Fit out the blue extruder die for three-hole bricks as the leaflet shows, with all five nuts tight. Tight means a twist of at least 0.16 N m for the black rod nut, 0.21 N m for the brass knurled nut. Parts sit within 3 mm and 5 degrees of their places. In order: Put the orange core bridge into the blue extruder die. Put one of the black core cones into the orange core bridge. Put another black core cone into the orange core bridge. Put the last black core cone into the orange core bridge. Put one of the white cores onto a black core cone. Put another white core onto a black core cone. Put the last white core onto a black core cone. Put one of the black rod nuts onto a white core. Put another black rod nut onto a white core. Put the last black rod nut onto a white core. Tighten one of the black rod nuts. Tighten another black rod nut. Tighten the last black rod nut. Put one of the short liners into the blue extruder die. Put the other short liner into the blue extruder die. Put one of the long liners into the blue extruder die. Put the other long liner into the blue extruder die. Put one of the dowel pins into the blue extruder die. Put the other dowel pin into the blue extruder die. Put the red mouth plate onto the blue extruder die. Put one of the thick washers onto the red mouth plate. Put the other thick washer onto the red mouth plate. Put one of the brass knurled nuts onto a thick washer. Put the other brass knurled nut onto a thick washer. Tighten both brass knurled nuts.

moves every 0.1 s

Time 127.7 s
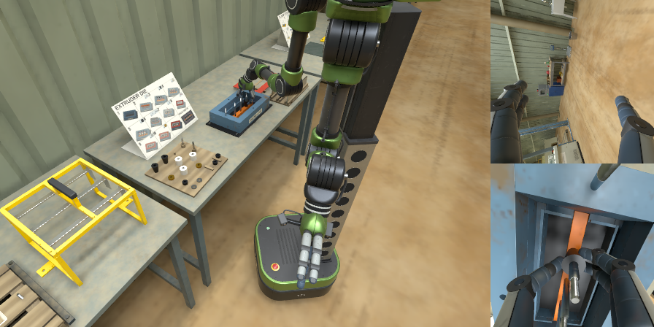C543 R504732642502600501596499472019t500482645i512518646m488518646e552660559 L531648324472534410510594532126t500575645i512426647m488426647e566660437

hold
Rt500505498i500495498m500496499
Rt500501500i500499500m500500501
Rt500499500i500502500m500502500
R501500500t500498500i500503500m500503500
Rt500497500i500504500m500504500
Rt500492500i500509500m500508500
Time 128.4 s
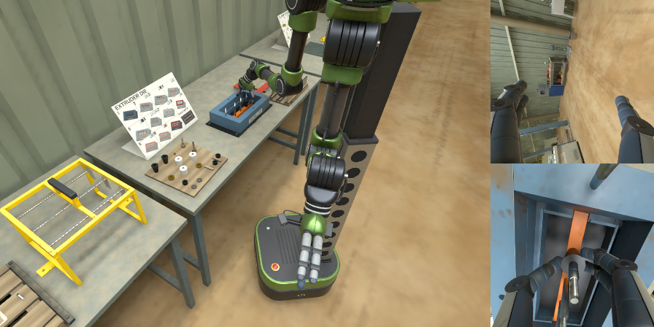C543 R504732642502600501596499472025t500479645i512521647m488521646e552660558 L531648324472534410510594533126t500575645i512426647m488426647e566660437

R501499500t500492500
Ri500505500
hold
Rm500501500
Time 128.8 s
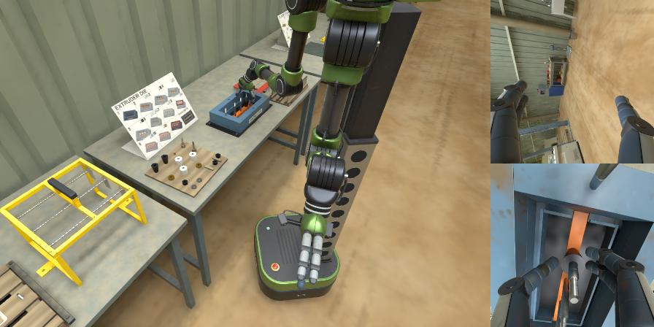C543 R504732642502600501596499472039t500471645i512528647m488527646e552660558 L531648324472534410510594533126t500575645i512426647m488426647e566660437

R501493500
R501482500
R501467500
R501452500
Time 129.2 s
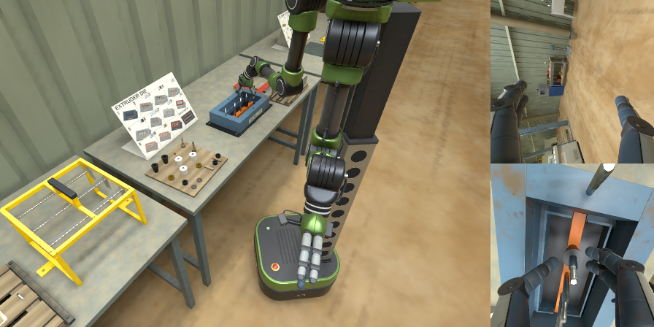C543 R504727642502600501596499472040t500471645i512528647m488527646e552660558 L531648324472534410510594533126t500575645i512426647m488426647e566660437

R499444494500499500500
R495443483499495500500
R490450468499491500500
R485460455499489501500
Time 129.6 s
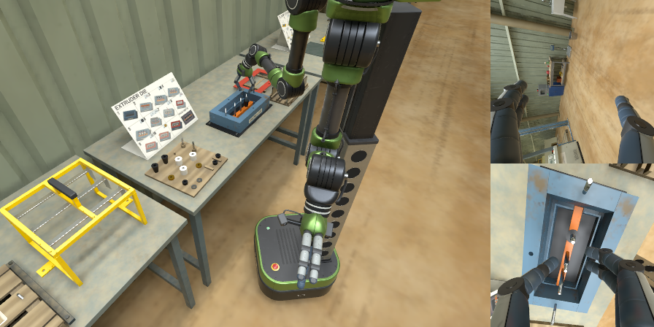C543 R502709638501600501597499477040t500471645i512528647m488527646e553660554 L531648324472534410510594532126t500575645i512426647m488426647e566660437

R482473444499488501500
R480482439499487501500
R480491439499487500500
R482497443499488500500
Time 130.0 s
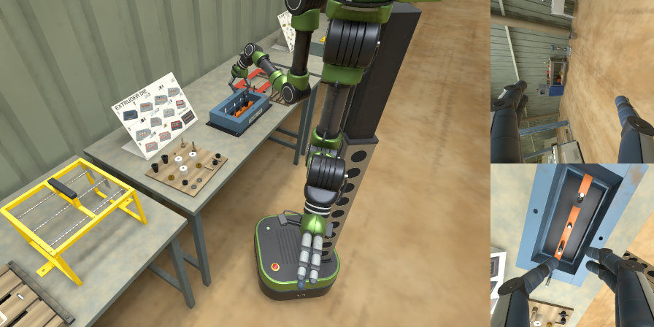C543 R495701619501600501600500491040t500471645i512528647m488527646e558660545 L531648324472534410510594533126t500575645i512426647m488426647e566660437

R485503452498490501500
R489506464499492501500
R493506477499495501500
hold
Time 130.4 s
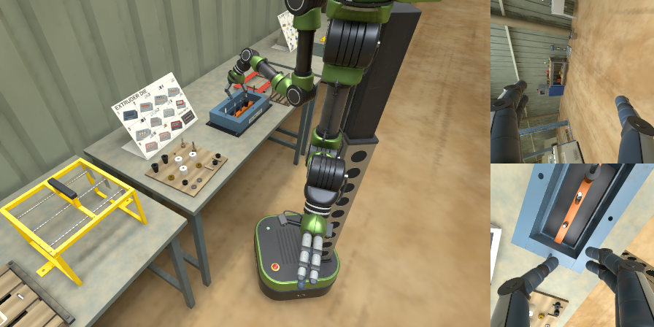C543 R490703604500600501600500501040t500471645i512528647m488527646e563660540 L531648324472534410510594533126t500575645i512426647m488426647e566660437

R499502496
hold
hold
hold
B501499500
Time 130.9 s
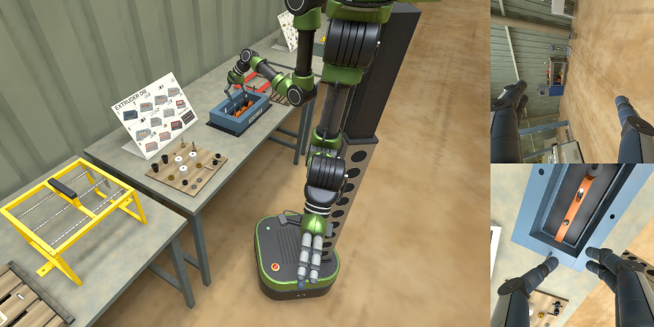C543 R490703604500600500600500502040t500471645i512528647m488527646e564659540 L531648324472534410510594533126t500575645i512426647m488426647e566660437

B506495500
B515488500
B526479500
B535471500
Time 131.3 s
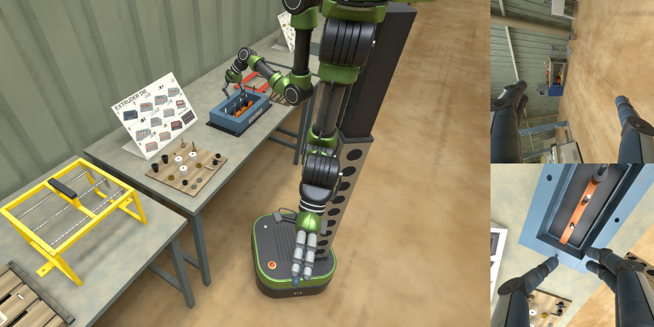C543 R487702606499600501600501502040t500471645i512528647m488527646e557659544 L528649326472534410509594533126t500575645i512426647m488426647e559660442

B542466500
B546463500
B547462500
B545463500
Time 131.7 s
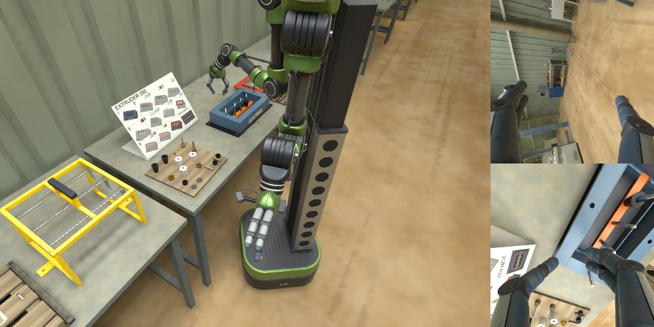C543 R462704623500600500600500502040t500471645i512528647m488527646e536660558 L503648343472534410510594532126t500575645i512426647m488426647e538660456

B540467500
B533473500
B524481500
B513489500
